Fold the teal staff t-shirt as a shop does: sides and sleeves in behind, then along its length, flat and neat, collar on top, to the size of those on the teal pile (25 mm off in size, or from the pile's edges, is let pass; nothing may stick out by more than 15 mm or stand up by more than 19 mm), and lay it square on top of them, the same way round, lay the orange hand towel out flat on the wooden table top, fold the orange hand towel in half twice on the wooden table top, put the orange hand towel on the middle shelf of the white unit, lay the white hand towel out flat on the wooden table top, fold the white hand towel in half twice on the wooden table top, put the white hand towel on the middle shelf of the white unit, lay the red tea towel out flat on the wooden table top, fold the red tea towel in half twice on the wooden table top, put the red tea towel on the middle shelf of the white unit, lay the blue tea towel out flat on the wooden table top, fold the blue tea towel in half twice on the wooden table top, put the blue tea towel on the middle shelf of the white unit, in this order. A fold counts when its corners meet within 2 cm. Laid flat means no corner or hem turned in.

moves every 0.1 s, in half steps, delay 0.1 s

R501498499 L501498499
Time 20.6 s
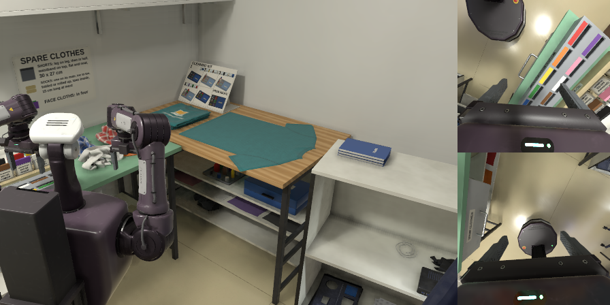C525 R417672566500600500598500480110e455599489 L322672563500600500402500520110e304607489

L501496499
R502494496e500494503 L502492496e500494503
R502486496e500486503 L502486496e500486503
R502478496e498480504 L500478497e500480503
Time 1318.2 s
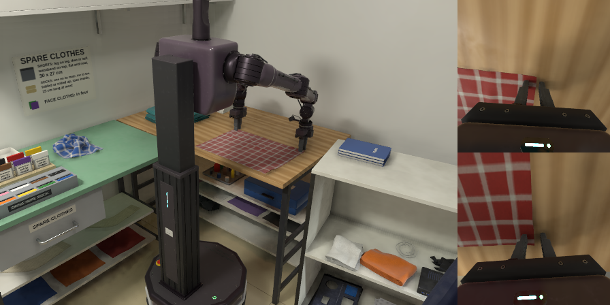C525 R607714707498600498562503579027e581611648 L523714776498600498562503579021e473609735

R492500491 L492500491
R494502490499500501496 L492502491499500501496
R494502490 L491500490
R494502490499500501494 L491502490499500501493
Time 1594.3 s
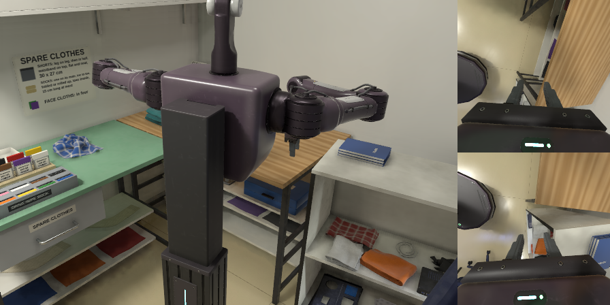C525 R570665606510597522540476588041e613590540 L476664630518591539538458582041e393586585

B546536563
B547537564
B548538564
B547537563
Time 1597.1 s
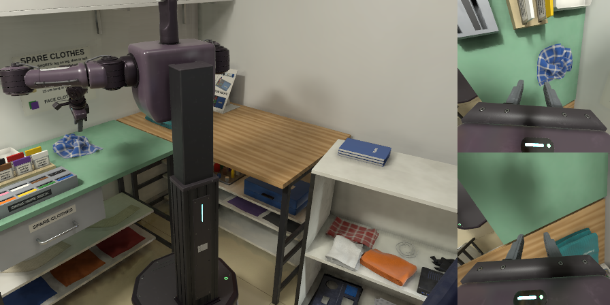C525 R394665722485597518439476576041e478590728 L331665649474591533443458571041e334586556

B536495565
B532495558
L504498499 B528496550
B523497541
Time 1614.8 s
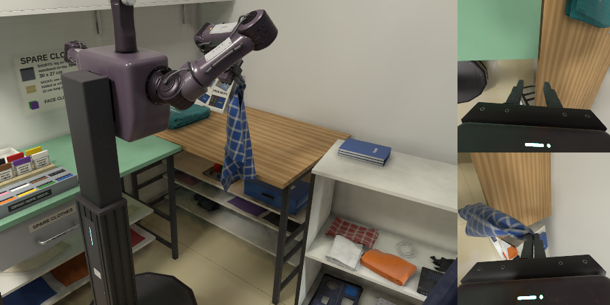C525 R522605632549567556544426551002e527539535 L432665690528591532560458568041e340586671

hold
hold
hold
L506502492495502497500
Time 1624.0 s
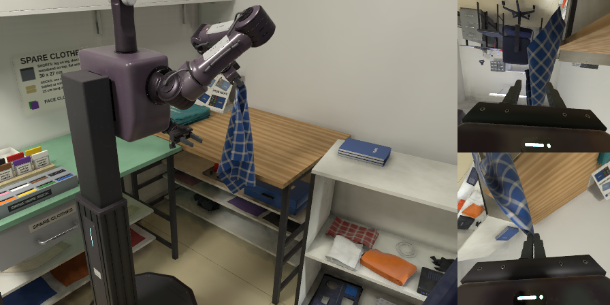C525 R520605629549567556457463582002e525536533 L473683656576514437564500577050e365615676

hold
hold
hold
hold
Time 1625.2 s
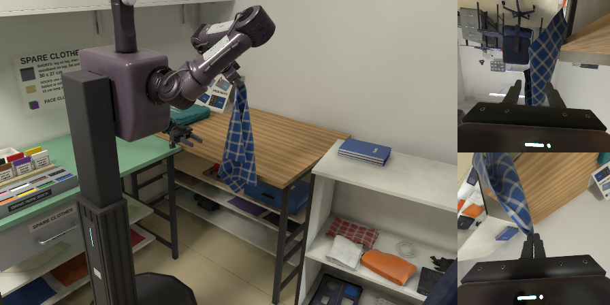C525 R520605629549567556457463582002e525536533 L473683656576514437564500577050e365615676

hold
hold
hold
hold
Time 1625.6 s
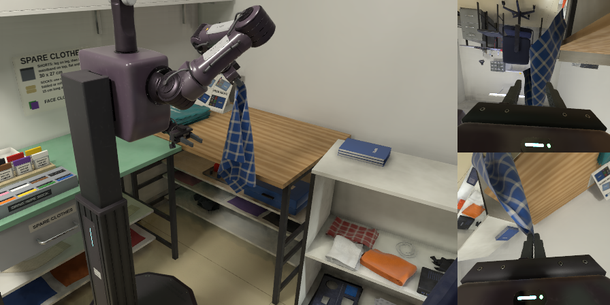C525 R520605629549567556457463582002e525536533 L473683656576514437564500577050e365615676

hold
hold
hold
hold
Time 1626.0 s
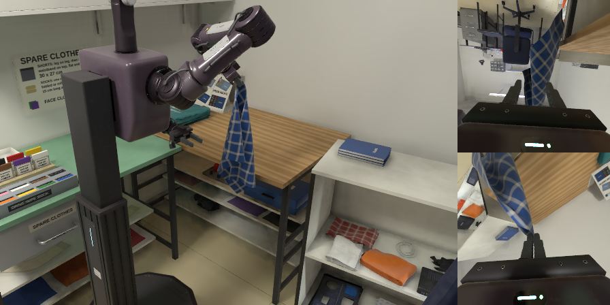C525 R520605629549567556457463582002e525536533 L473683656576514437564500577050e365615676

hold
hold
hold
hold
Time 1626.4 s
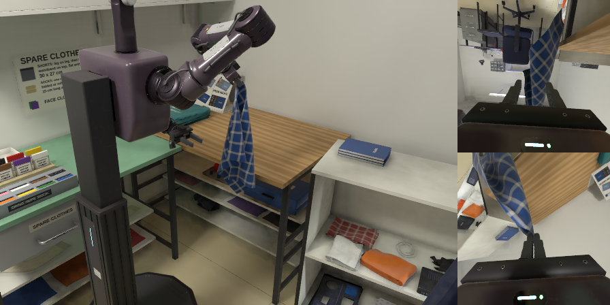C525 R520605629549567556457463582002e525536533 L473683656576514437564500577050e365615676

hold
hold
hold
hold
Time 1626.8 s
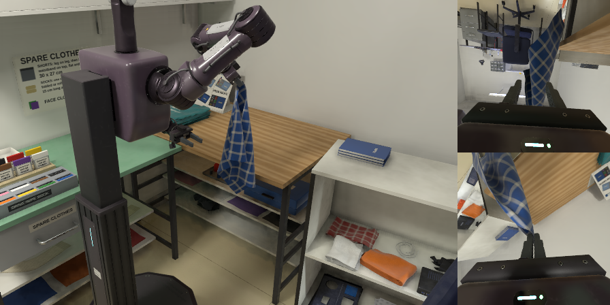C525 R520605629549567556457463582002e525536533 L473683656576514437564500577050e365615676

hold
hold
hold
hold
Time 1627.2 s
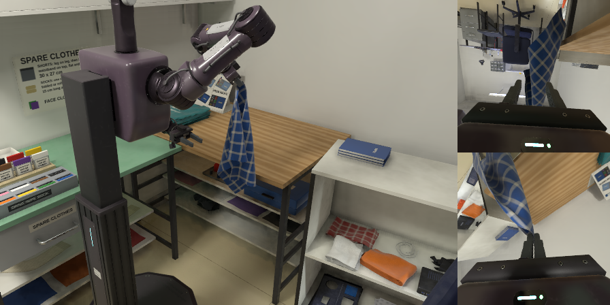C525 R520605629549567556457463582002e525536533 L473683656576514437564500577050e365615676

hold
hold
hold
hold
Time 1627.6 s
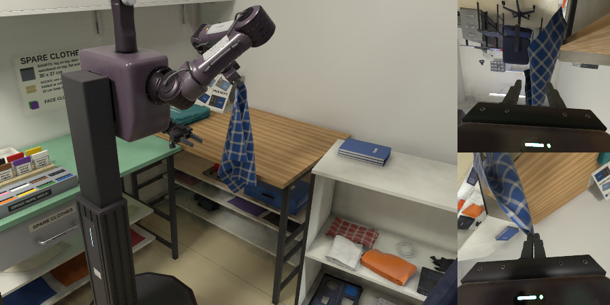C525 R520605629549567556457463582002e525536533 L473683656576514437564500577050e365615676

hold
hold
hold
L496496480500494500500
L491494460499488499497
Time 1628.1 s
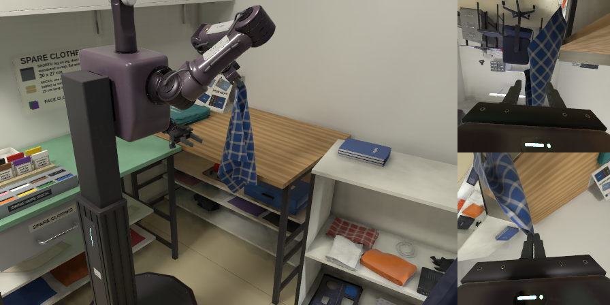C525 R520605630549567556457463582002e524536533 L472683653578514439561500579050e363615675

L489490440499482499500
L490488426500478497500
L496488423500476497500
L504488429499476499500e482512486
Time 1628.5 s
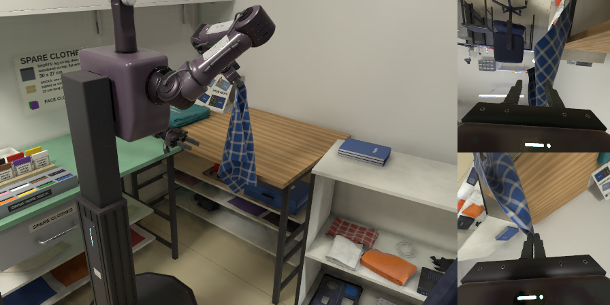C525 R519605629549567556457463582002e524536533 L471681640586512451549500587047e354616671

L514486437499476499500e495518488
L523486442500476497500e505526488
L533486450499478496500e514536485
L539486457499478496500
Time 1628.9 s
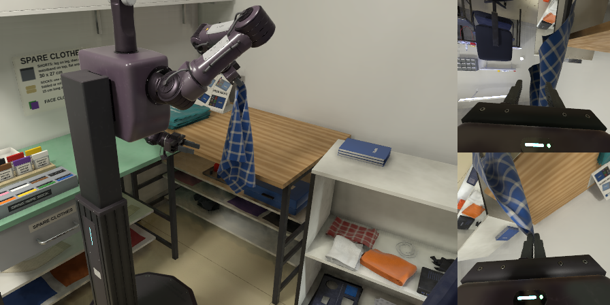C525 R520605629549567556457463582002e525536533 L476678628594510467533500594047e355621669

L546486459499478499500
L551486458499478499500
L555486457500478497500
L556486458500480497500
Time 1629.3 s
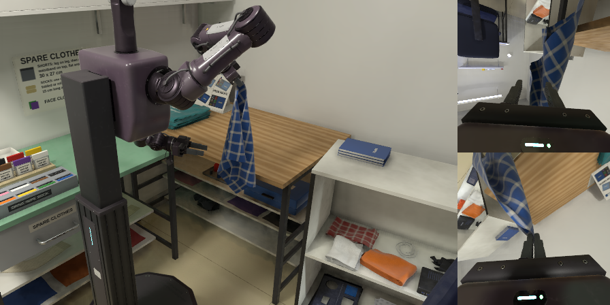C525 R520605629549567556457463582002e525536533 L487676619598508483517500599047e362633663

L549488467500484497500
L535490477500488497500e537532478
L518494487500492500500
hold
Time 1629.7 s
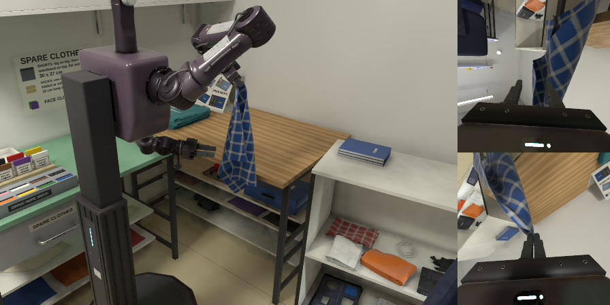C525 R520605629549567556457463582002e525536533 L496674613599507493507500600047e369640658

hold
hold
hold
hold
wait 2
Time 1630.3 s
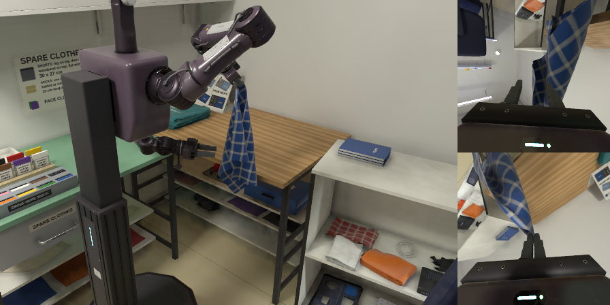C525 R520605629549567556457463582002e525536533 L496674613599507493507500600047e369640658

hold
hold
hold
L509500498
L521500497
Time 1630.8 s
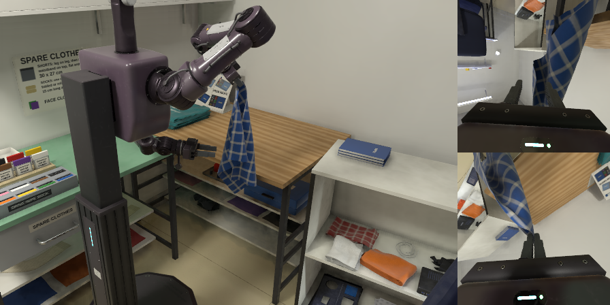C525 R520605629549567556457463582002e525536533 L497674613599507493507500600047e370641658

L531500496
L540502497
L544504496
L543504494
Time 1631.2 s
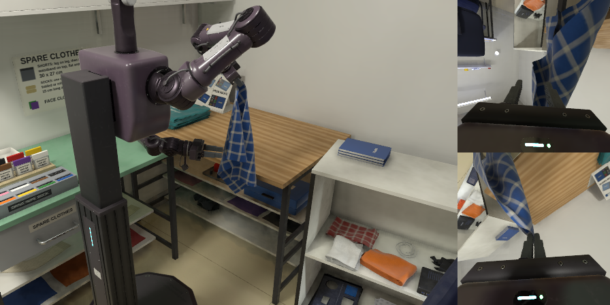C525 R520605629549567556457463582002e525536533 L506675613599507493507500600047e377644656

L544502496
R496498498 L541502495
L533502495
L523500499
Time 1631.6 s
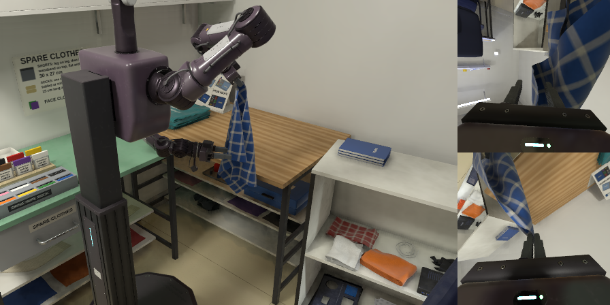C525 R520605629549567556457463582002e524536533 L514675612599507493507500600047e384646653

L510500499e515498502
L501500499
hold
hold
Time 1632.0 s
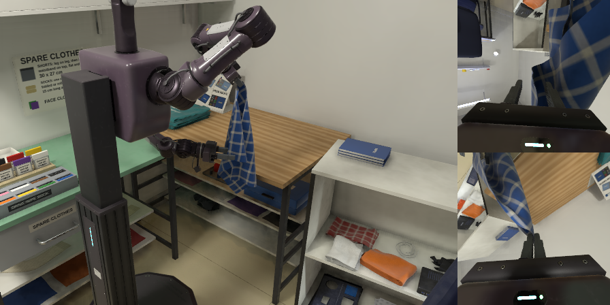C525 R520605629549567556457463582002e524536533 L516675612599507493507500600047e386646653

hold
hold
L497498500
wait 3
L497498500500500500460
L497498500500500500460
L497498500500500500460
hold
L499500499501500499461
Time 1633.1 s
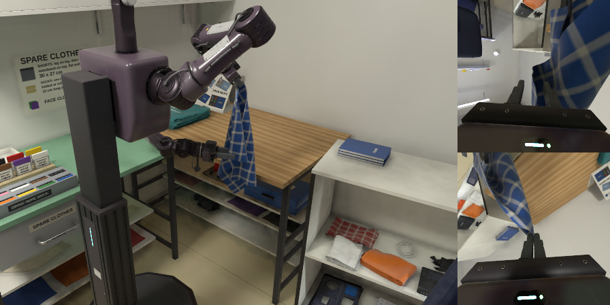C525 R520605629549567556457463582002e524536533 L516675612599508493507500600025e386646654

hold
hold
L496498498
hold
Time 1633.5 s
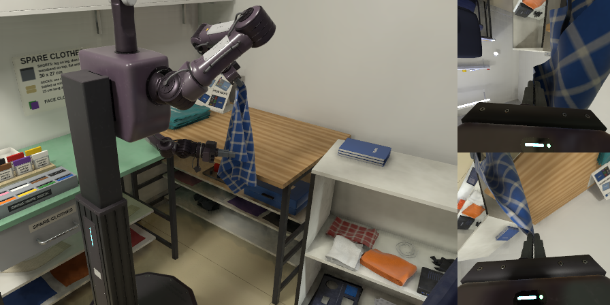C525 R520605629549567556457463582002e524536533 L516676612599507493507499600002e386646653

L497498500
hold
hold
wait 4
R499496499503502503500 L488492508503502503500
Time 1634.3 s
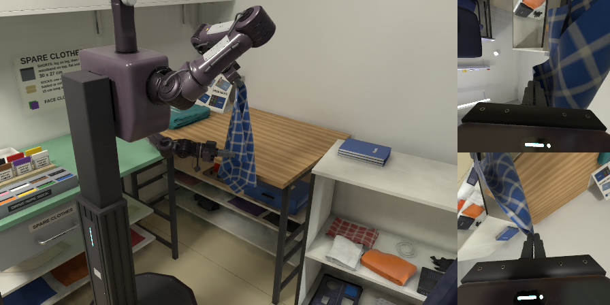C525 R520605629549567556457463582002e524536533 L516675612599507493507499600002e386646653

R499494499505504506500 L478482517509504508500
R499490499508506509500 L467472529515506514500
R500488497509508510500e504506483 L461466537519506515500
R500488497511508512500e504508480 L459462541520508517500
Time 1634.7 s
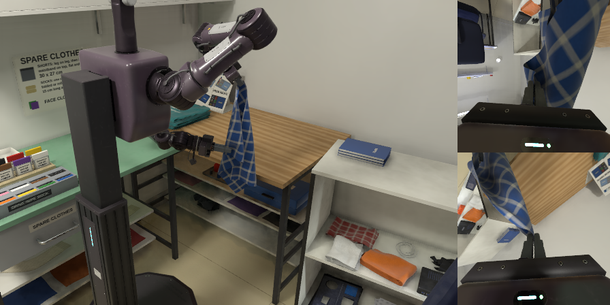C525 R520603629547567558464455582002e525537530 L509669619598519490512488599002e379638662

R500490497513508512500e508512482 L459460541520508517500
R501490499513508512500 L462458542520508517500
R504490499511508512500 L464460540520508517500
R504490499511508512500 L465460542520508517500
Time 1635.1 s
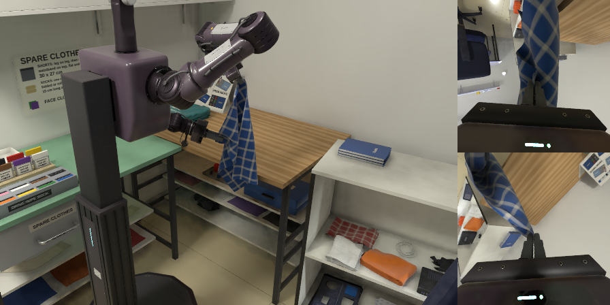C525 R521601629544566560473446579002e527540525 L501662627594531489519477595002e370624672

R503490500513508512500 L465458545520506517500
R503490500513508512500 L465458542522506518500
R503490500512508513500 L466456540522508518500e480434523
R503492500511508512500 L469456541522506515500e482438519
